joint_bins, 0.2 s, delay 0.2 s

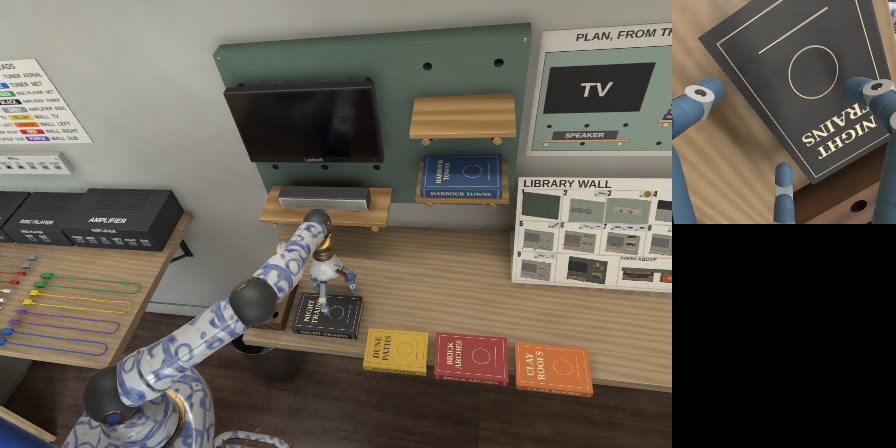R joints 59 75 58 67 -63 81 -121, 509 -312 45, -22 -2 -98, -49 87 10, 104, tips 0 -60 146, 52 30 147, -52 30 146. Torso joints 485. Base. Camera -211 -687 1186, 63 27 -73, 20 -96 -18

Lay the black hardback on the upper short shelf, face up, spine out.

141 120 126 152 128 119 134 187 128 128 128 128 128 128 128 128 128 128 128 128 128
